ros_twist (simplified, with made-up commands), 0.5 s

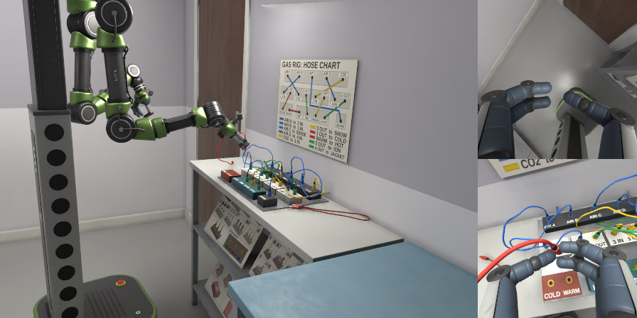R 594 -276 1004, 71 -14 -69, -25 -97 -6, 1, tips 0 -11 130, 12 11 131, -12 5 129. L 359 341 1058, 11 33 -94, 48 -84 -24, 16, tips 0 17 130, 12 -16 131, -12 -16 130. Base. Camera -283 -1559 1334, 54 81 -24, 84 -54 3

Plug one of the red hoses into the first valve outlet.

right_twist: {linear: {x: 0.018, y: -0.008, z: -0.102}, angular: {x: 0.19, y: 0.09, z: -0.10}}
right_gripper: {position: 0.000}
right_thumb: {thumb_x: 0.000, thumb_y: 0.009, thumb_z: -0.004}
right_index: {index_x: 0.000, index_y: 0.000, index_z: 0.004}
right_middle: {middle_x: 0.000, middle_y: -0.005, middle_z: -0.001}
left_twist: {linear: {x: 0.000, y: -0.001, z: 0.000}, angular: {x: 0.00, y: 0.00, z: 0.00}}
left_gripper: {position: 0.016}
left_thumb: {thumb_x: 0.000, thumb_y: 0.000, thumb_z: 0.000}
left_index: {index_x: 0.000, index_y: 0.000, index_z: 0.000}
left_middle: {middle_x: 0.000, middle_y: 0.000, middle_z: 0.000}
cmd_vel: {linear: {x: 0.000, y: 0.000}, angular: {z: 0.000}}
